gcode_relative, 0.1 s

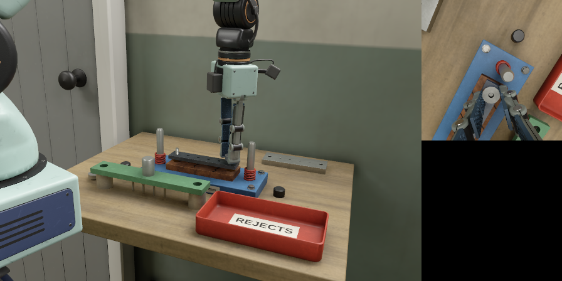R 480 -59 84, 1 0 -100, -47 -88 0, 26. Base. Camera -134 -499 355, 74 59 -31, 63 -77 3

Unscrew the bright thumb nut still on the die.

G91 G1 X0.2 Y0.7 Z0.0 A0.0 B0.1 C2.3 S0.0
